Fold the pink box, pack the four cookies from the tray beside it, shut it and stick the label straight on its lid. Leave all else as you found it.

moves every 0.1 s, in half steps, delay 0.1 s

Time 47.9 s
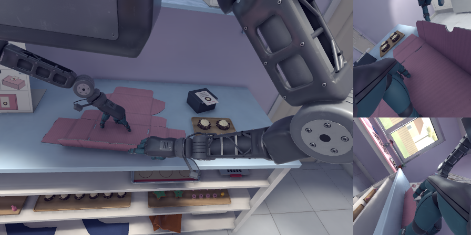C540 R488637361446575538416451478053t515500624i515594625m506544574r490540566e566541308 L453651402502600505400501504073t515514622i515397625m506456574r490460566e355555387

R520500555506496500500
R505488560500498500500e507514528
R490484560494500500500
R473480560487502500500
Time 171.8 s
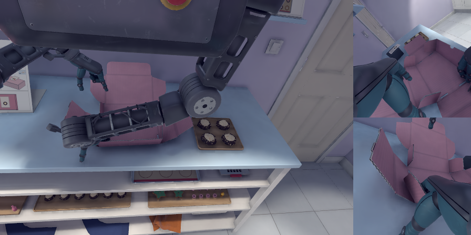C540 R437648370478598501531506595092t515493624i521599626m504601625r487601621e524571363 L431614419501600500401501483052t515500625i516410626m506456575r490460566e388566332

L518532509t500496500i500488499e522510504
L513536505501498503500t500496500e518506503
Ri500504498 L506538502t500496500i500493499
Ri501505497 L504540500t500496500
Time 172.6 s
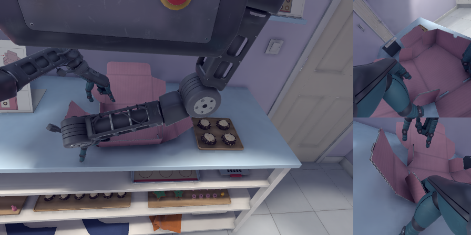C540 R437648370478598501531506595094t515493624i521603624m504600625r487601621e524571363 L434629420500600500402500482046t515490624i515402626m506456575r490460566e393568334

L502542501t500490500i500509502m500500498r500500498
Ri500498500 L500538500t500497500i500502499m500500499r500500499
Lt500498500i500505499m499500500
Ri500503499m500501500 L500506500t500499500m500500501r500500501
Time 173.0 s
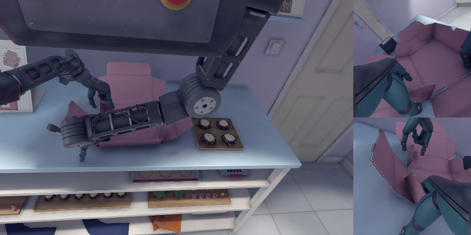C540 R437648370478598501531506595091t515493624i521598627m504600626r487601621e524571363 L434636420500600500402500482037t516485625i515408628m506456573r490460565e394569335

Ri500503498
Ri500504498 L500500500i499506499
Ri500503499 Li500509500
Ri500503498m500501499 Li500510500
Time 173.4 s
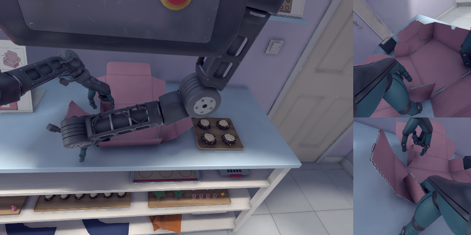C540 R437648370478598501531506595091t515493624i521598627m504600626r487601621e524571363 L434636420500600500402500482032t515483625i515415626m506456574r490460566e394569335

Ri500504498 Lt500499500i500503500
Ri500505498 L499500502t501481496i501516498m500500498r500500498
Ri501506497 Lt500501500i500502500m499500500r500499500
Ri501504498 Lt500504500i500502500m500500501r500500501
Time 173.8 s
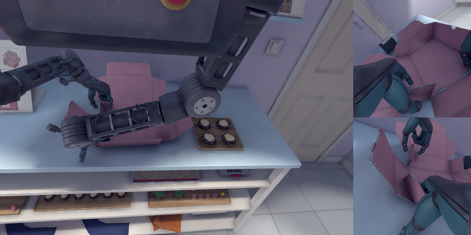C540 R437648370478598501531506595092t515493624i521599626m504601625r487601621e524571363 L434636420500600500402500482016t516473623i516428625m506456573r490460565e394569335

Ri500502499 Lm500500501r500500501
Rm500500501
Ri500505498
hold
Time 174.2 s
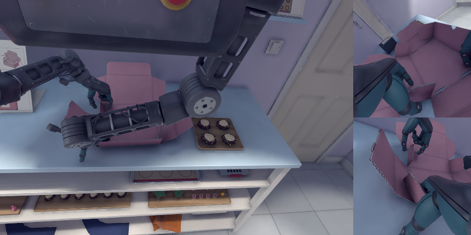C540 R437648370478598501531506595091t515493624i521597627m504601625r487601621e524571363 L434636420500600500402500482028t515483624i515424626m506456574r490460566e394569335

Ri500504498 Lt500498500i500502500
Ri500503499 L498498499t500493500i500507499m500500499r500500499
Ri500502499 L497498497t500496500i500504500m500500501r500501500
L497500497498498499500t500493499i500507499m500500499r500500499
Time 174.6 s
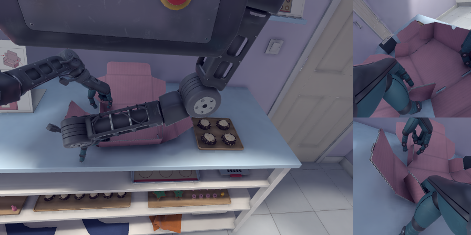C540 R437648370478598501531506595091t515493624i521598627m504601626r487601621e524571363 L434636420500600500402500482021t515478624i515429625m506456574r490460566e394569334

Rm501500500 L499500497t500498500i500501500m500500501r500500501
Ri501504498 L499500497t500494499i500506499m500500499r500499500
Ri501505498 Lt500502500i500499500m500500501r500500501
Ri501506497 Lt500494499i500507499m500500499r500500499
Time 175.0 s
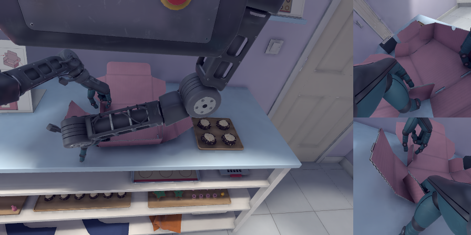C540 R437648370478598501531506595091t515493624i521597627m505601625r487601621e524571363 L434636419500600500402500481015t516474623i516432625m506457574r490460566e394569334

Ri501507496 L498500499t499502501i499498501m500500501r500501500
Ri500505498 Lt499498501i499502501
Ri500501499 Lt500498501i500503501r500500501
Ri499499501m500499500 Lt500496500i500506500
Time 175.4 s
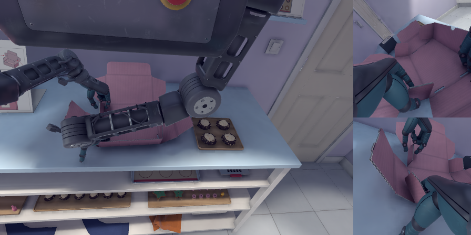C540 R437648370478598501531506595094t515493624i521603625m505601625r487601621e524571363 L433636419500600500402500481013t515473624i515434626m506457574r490460566e394569334

Lt500495500i501507500
Rm499499500 Lt500495500i501507500
Ri500499500 Li501506500
Lt500496500i501507500
